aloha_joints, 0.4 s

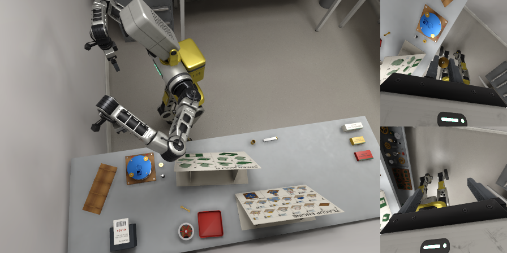R joints 115 58 -81 130 120 -103 76, 290 -199 330, 0 0 -100, -1 -100 0, 110. L joints 117 49 -80 102 116 -115 60, 380 221 408, 0 0 -100, 0 -100 0, 24. Torso joints 453. Base. Camera 296 666 1329, -18 -31 -93, -88 47 2
[2.046, 0.856, -1.395, 1.772, 2.018, -2.013, 1.046, 0.22, 2.000, 1.015, -1.422, 2.264, 2.086, -1.806, 1.334, 1.00, 0.453, 0.000, 0.000, 0.000]

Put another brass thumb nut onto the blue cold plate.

[2.046, 0.854, -1.395, 1.771, 2.018, -2.014, 1.047, 0.14, 2.000, 1.017, -1.422, 2.266, 2.086, -1.805, 1.333, 1.00, 0.453, 0.000, 0.000, 0.234]
